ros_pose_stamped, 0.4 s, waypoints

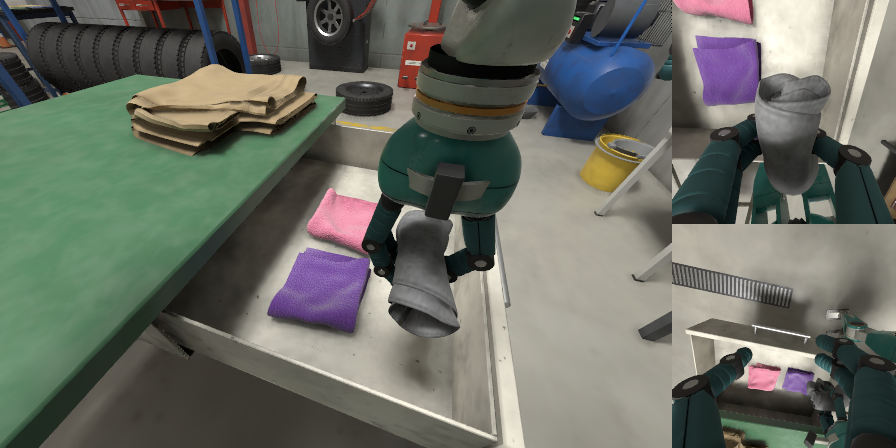R 440 -333 979, 5 5 -100, -100 8 -4, 70, tips 0 -44 145, 12 43 147, -12 43 146. L 349 -76 831, 0 0 -100, -34 -94 0, 14, tips 0 20 146, 12 -11 147, -12 -11 147. Base. Head 0 43. Camera 191 0 1038, 73 0 -68, 0 -100 0
right_pose: {position: {x: 0.4401, y: -0.3330, z: 0.9789}, orientation: {x: -0.677, y: 0.735, z: 0.002, w: 0.035}}
right_gripper: {position: 0.0697}
right_thumb: {thumb_x: 0.0000, thumb_y: -0.0443, thumb_z: 0.1453}
right_index: {index_x: 0.0115, index_y: 0.0425, index_z: 0.1467}
right_middle: {middle_x: -0.0115, middle_y: 0.0425, middle_z: 0.1465}
left_pose: {position: {x: 0.3491, y: -0.0760, z: 0.8307}, orientation: {x: 0.985, y: -0.171, z: -0.001, w: 0.001}}
left_gripper: {position: 0.0142}
left_thumb: {thumb_x: 0.0000, thumb_y: 0.0203, thumb_z: 0.1457}
left_index: {index_x: 0.0115, index_y: -0.0106, index_z: 0.1470}
left_middle: {middle_x: -0.0115, middle_y: -0.0113, middle_z: 0.1470}
base: {forward: 0.0000, left: 0.0000, turn_left: 0.000}
head: {pan: 0.000, tilt: 0.749}

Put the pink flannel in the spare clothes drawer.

right_pose: {position: {x: 0.4402, y: -0.3329, z: 0.9789}, orientation: {x: -0.677, y: 0.735, z: 0.002, w: 0.035}}
right_gripper: {position: 0.0701}
right_thumb: {thumb_x: 0.0000, thumb_y: -0.0440, thumb_z: 0.1453}
right_index: {index_x: 0.0115, index_y: 0.0425, index_z: 0.1465}
right_middle: {middle_x: -0.0115, middle_y: 0.0425, middle_z: 0.1463}
left_pose: {position: {x: 0.3466, y: -0.0779, z: 0.7360}, orientation: {x: 0.985, y: -0.171, z: -0.001, w: 0.002}}
left_gripper: {position: 0.0000}
left_thumb: {thumb_x: 0.0000, thumb_y: 0.0176, thumb_z: 0.1450}
left_index: {index_x: 0.0115, index_y: -0.0085, index_z: 0.1461}
left_middle: {middle_x: -0.0115, middle_y: -0.0086, middle_z: 0.1460}
base: {forward: 0.0000, left: -0.0001, turn_left: 0.000}
